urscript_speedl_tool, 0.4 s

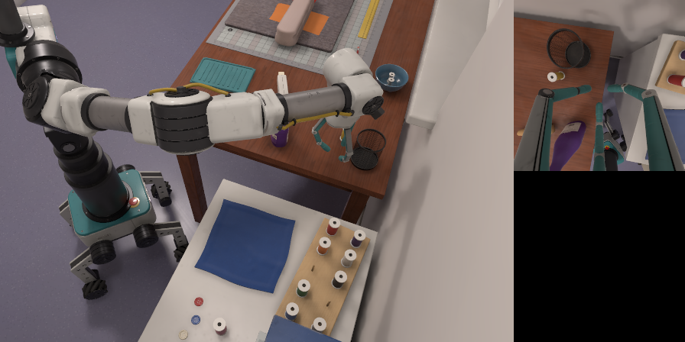R 222 865 633, 12 99 5, -68 12 -73, 37, tips 0 -25 200, 22 13 200, -22 12 200. Base. Camera 971, 0 84 55, 100 -1 0

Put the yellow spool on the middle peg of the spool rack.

speedl(in_tool([-0.057, -0.120, 0.017, 0.31, -0.10, 0.63]), a=5)
rq_move(201)
set_thumb([0.000, 0.000, 0.000])
set_index([0.000, 0.000, 0.000])
set_middle([0.000, 0.000, 0.000])
set_base([0.000, 0.000, 0.000])
